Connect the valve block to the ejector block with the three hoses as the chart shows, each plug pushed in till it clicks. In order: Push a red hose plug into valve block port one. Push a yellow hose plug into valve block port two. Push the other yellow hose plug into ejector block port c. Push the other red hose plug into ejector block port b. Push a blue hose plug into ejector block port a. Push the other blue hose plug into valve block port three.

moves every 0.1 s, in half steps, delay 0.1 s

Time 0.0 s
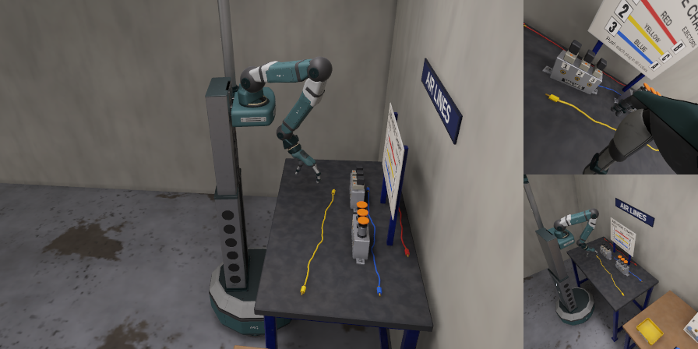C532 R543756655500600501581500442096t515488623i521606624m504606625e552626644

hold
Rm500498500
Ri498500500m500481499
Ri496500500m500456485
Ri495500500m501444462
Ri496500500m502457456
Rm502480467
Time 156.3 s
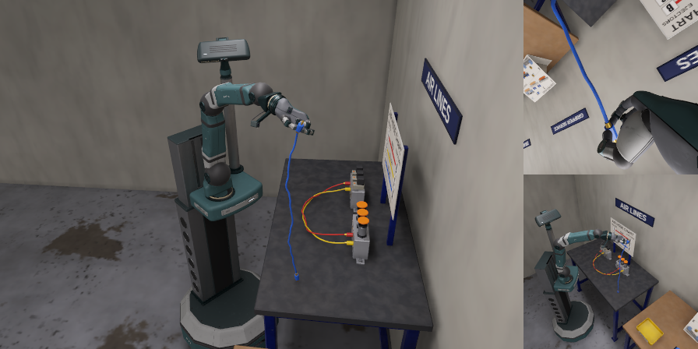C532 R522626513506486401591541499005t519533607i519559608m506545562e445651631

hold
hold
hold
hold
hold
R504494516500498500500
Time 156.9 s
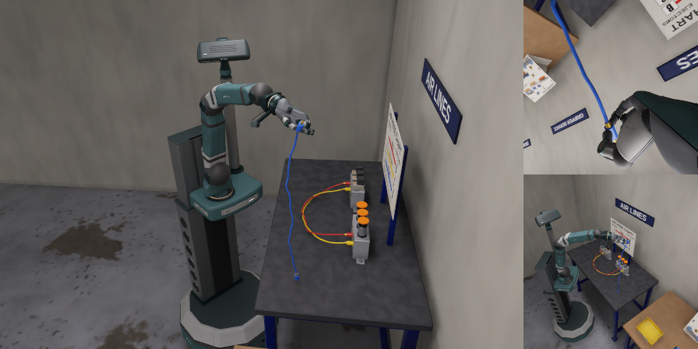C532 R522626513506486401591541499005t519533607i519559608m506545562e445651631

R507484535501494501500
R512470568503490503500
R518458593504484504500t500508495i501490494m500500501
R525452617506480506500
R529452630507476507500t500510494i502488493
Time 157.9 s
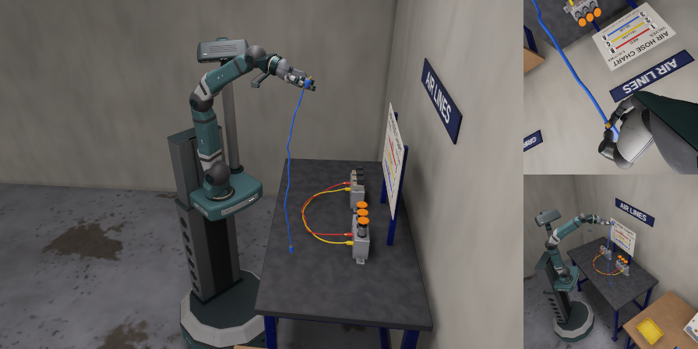C532 R533611564539494408582546532003t518534605i519558608m506545563e433651642

R535494652506460508500
R535494652504458510500
R535494652503458508500
R532494655503456506500
R531498657501456504500
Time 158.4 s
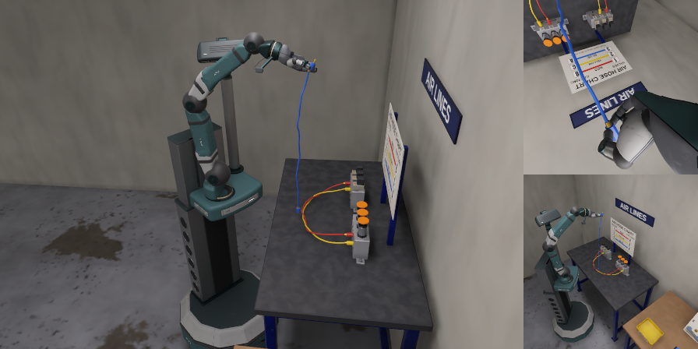C532 R541609603568500427563550559003t518534605i518558607m506545563e426652641

R528502657501456501500
R527504658501456499500
R524506658501456496500
R521510658501456493500
R520512660501458490500
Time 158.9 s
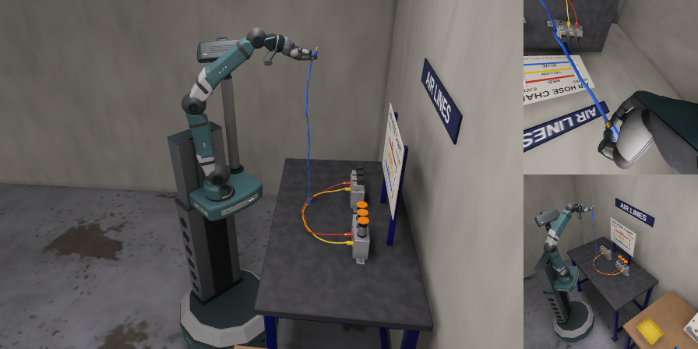C532 R549610642590500457538550578003t519534605i518558607m506545563e426652635

R517512660503460489500
R517516654504462490500
R517520648503466491500
R514524629503472491500
R505518581503482494500
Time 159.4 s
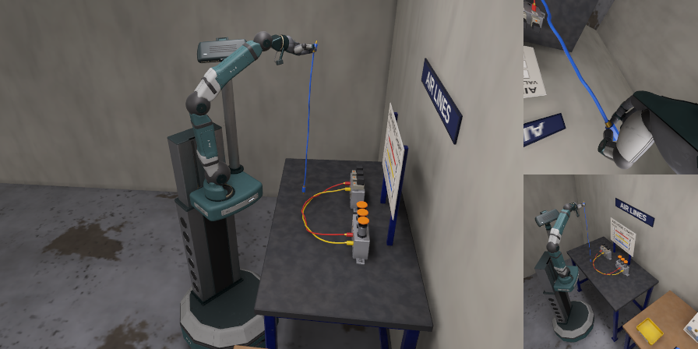C532 R553613676598493483518546587003t519534605i518558607m506545563e430651632

R497508534
R496500510
hold
hold
hold
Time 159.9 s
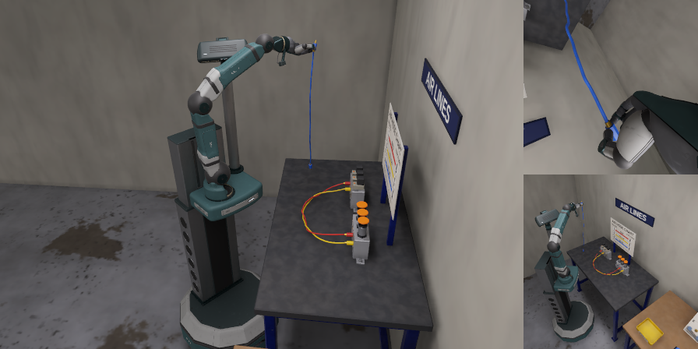C532 R554616687599491491512544589003t519534605i518558607m506545563e432651632

hold
hold
hold
hold
hold
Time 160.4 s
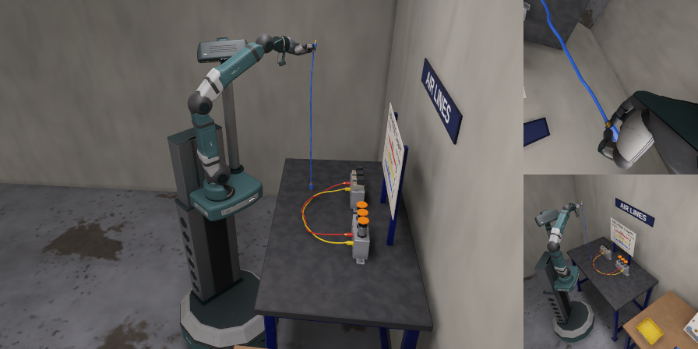C532 R554616687599491491512544589003t519534605i518558607m506545563e432651632

hold
hold
hold
hold
hold
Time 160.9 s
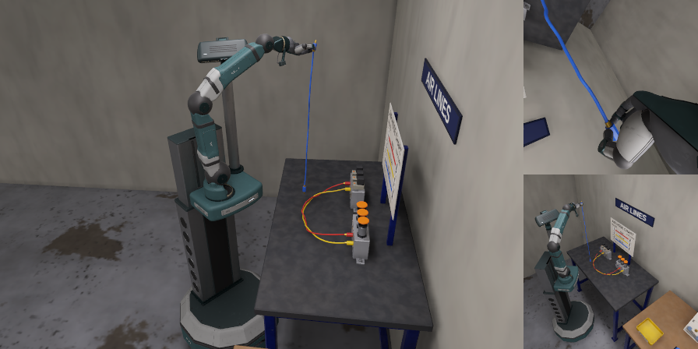C532 R554616687599491491512544589003t519534605i518558607m506545563e432651632

hold
hold
hold
hold
hold
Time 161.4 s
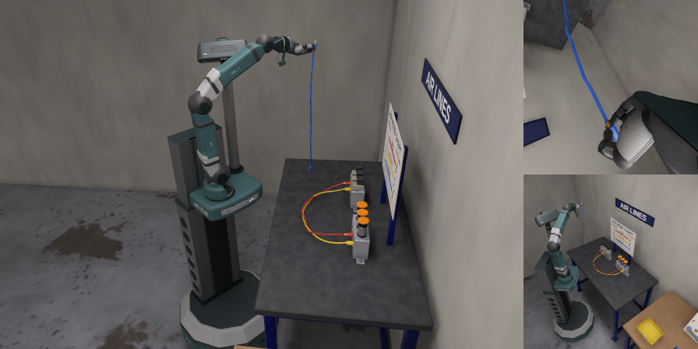C532 R554616687599491491512544589003t519534605i518558607m506545563e432651632

hold
hold
hold
Rt501515492i504482487
hold
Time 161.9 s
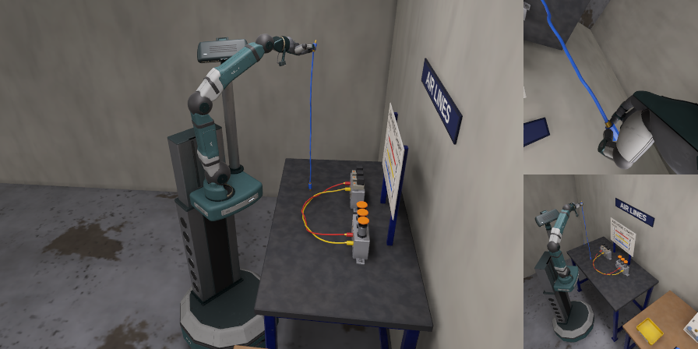C532 R554616687599491491512544589003t519534605i518558607m506545563e432651632

hold
hold
hold
hold
hold
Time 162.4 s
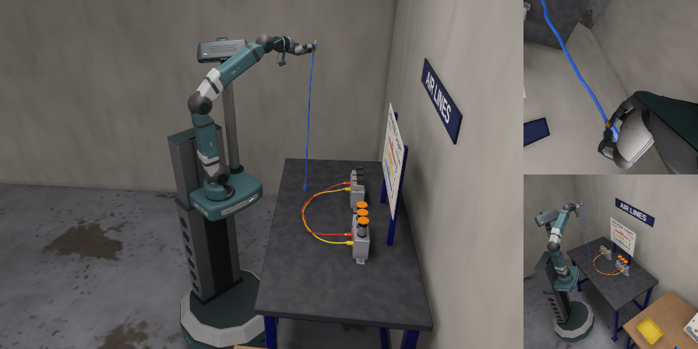C532 R554616687599491491512544589003t519534605i519558607m506545563e432651632

hold
hold
hold
hold
hold
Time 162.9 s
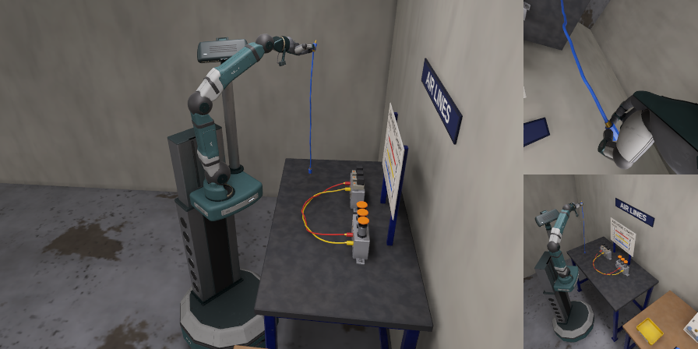C532 R554616687599491491512544589003t519534605i519558607m506545563e432651632

hold
hold
hold
hold
hold
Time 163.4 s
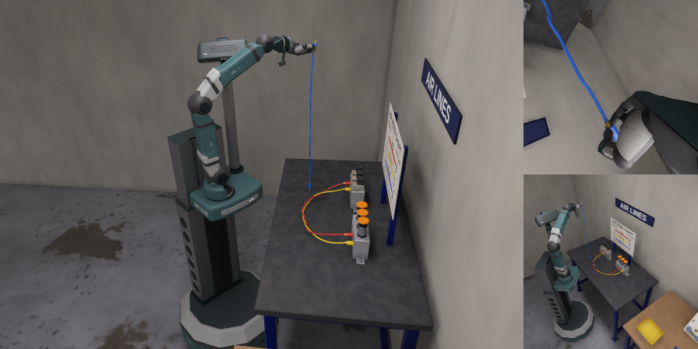C532 R554616687599491491512544589003t519534605i519558607m506545563e432651632

hold
hold
hold
hold
hold
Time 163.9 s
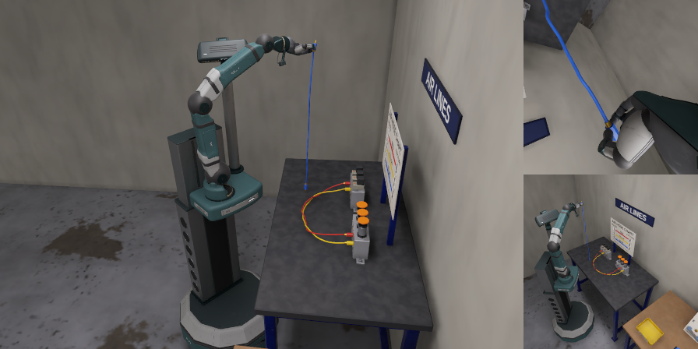C532 R554616687599491491512544589003t519534605i519558607m506545563e432651632

hold
hold
hold
hold
hold
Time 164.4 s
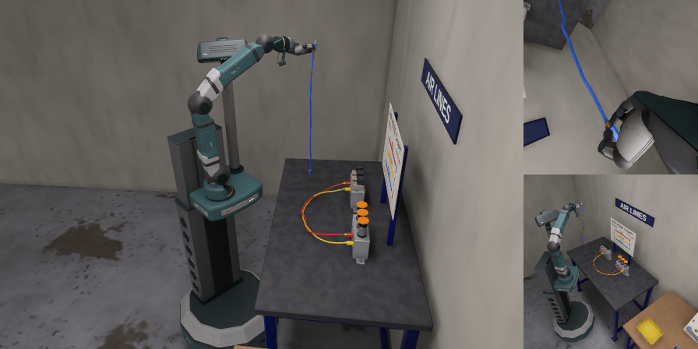C532 R554616687599491491512544589003t519534605i519558607m506545563e432651632

hold
hold
hold
hold
hold
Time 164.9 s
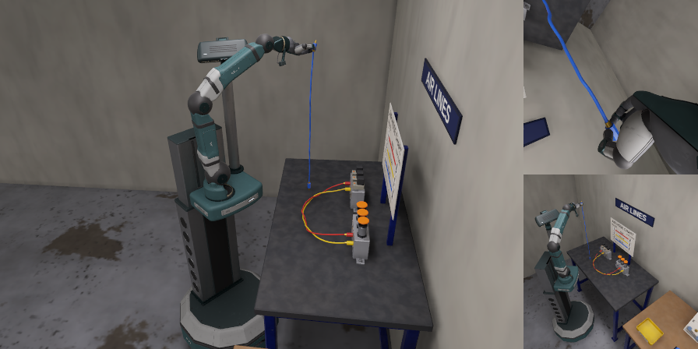C532 R554616687599491491512544589003t519534605i519558607m506545563e432651632

hold
hold
hold
hold
hold
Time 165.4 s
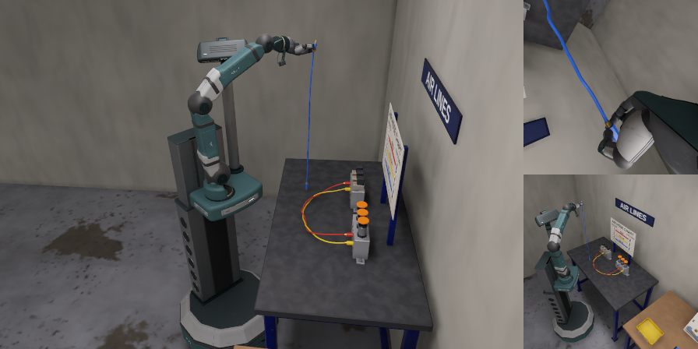C532 R554616687599491491512544589003t519534605i519558607m506545563e432651632

hold
hold
hold
hold
hold
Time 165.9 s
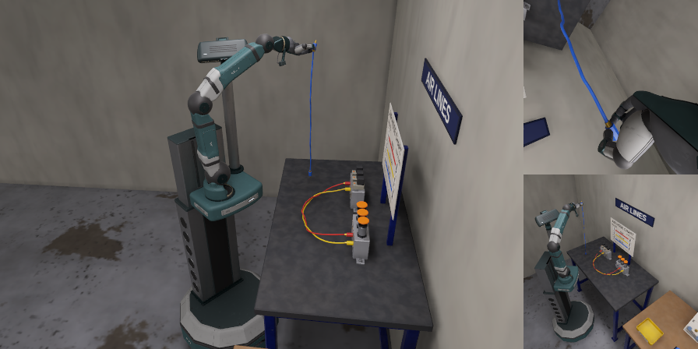C532 R554616687599491491512544589003t519534605i519558607m506545563e432651632

hold
hold
hold
hold
hold
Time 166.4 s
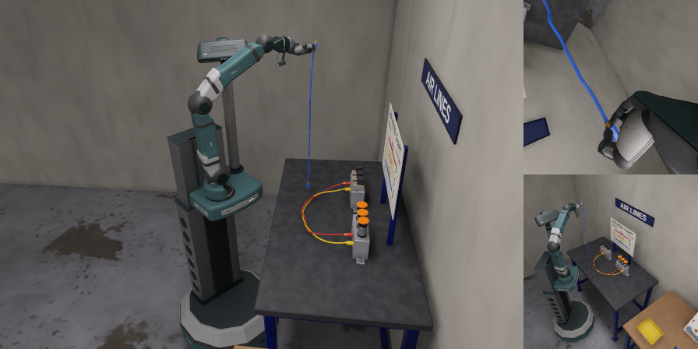C532 R554616687599491491512544589003t519534605i519558607m506545563e432651632

hold
hold
hold
hold
hold
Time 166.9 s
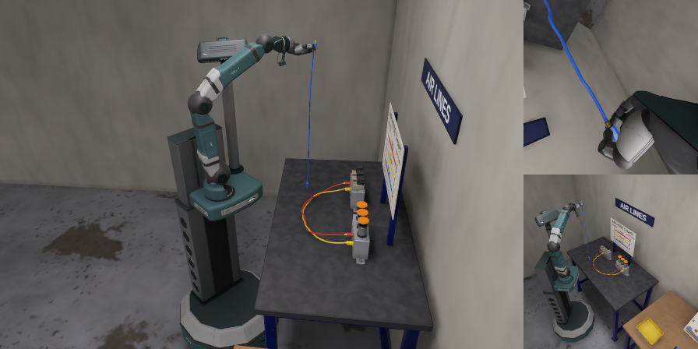C532 R554616687599491491512544589003t519534605i519558607m506545563e432651632

hold
Rt501514493i504481486
hold
hold
hold
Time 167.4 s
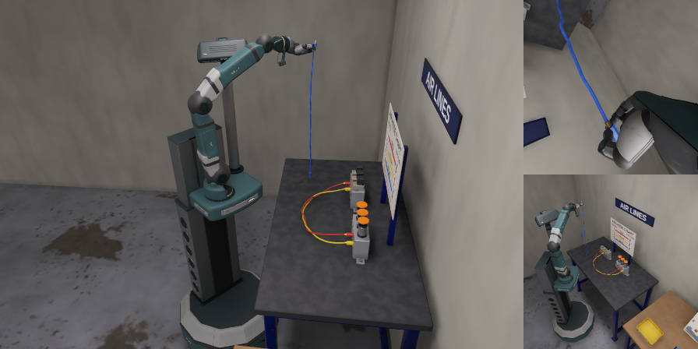C532 R554616687599491491512544589003t519534605i519558607m506545563e432651632

hold
hold
hold
hold
hold
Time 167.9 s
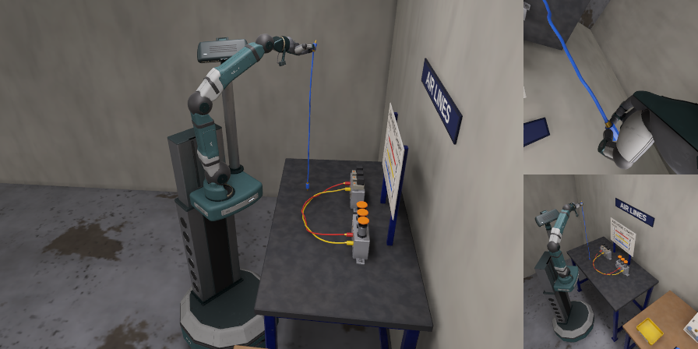C532 R554616687599491491512544589003t519534605i519558607m506545563e432651632

hold
hold
hold
hold
hold
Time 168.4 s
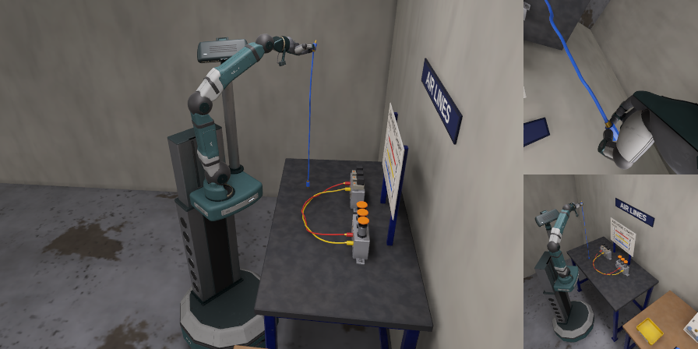C532 R554616687599491491512544589003t519534605i519558607m506545563e432651632

hold
hold
hold
hold
hold
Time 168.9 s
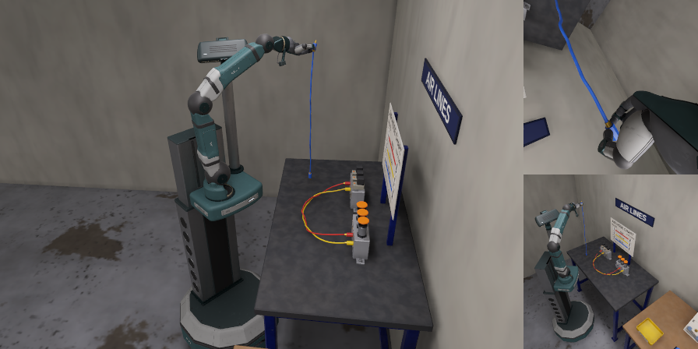C532 R554616687599491491512544589003t519534605i519558607m506545563e432651632

hold
hold
hold
hold
hold
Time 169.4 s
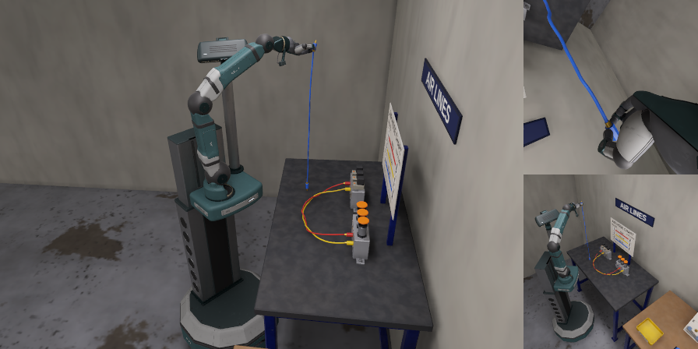C532 R554616687599491491512544589003t519534605i519558607m506545563e432651632

hold
hold
hold
hold
hold
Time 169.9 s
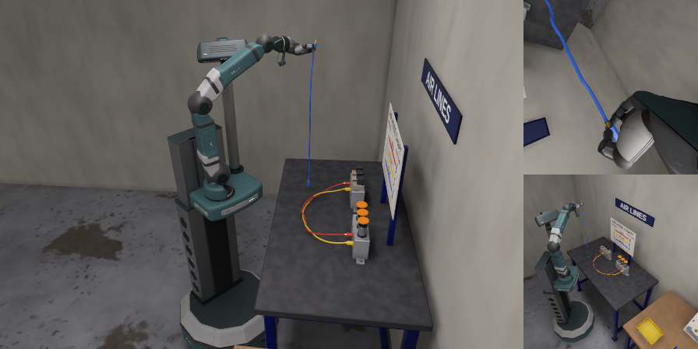C532 R554616687599491491512544589003t519534605i519558607m506545563e432651632

hold
hold
hold
hold
hold
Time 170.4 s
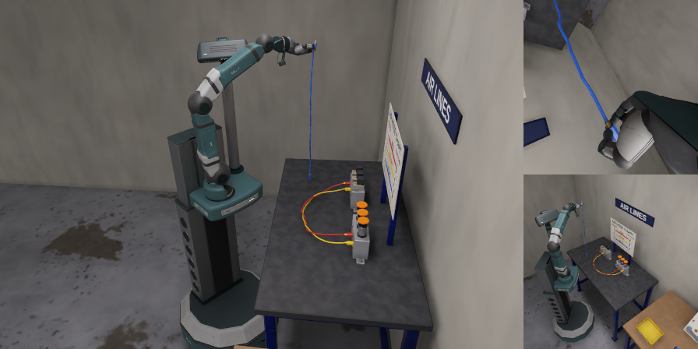C532 R554616687599491491512544589003t519534605i519558607m506545563e432651632

hold
hold
hold
hold
hold
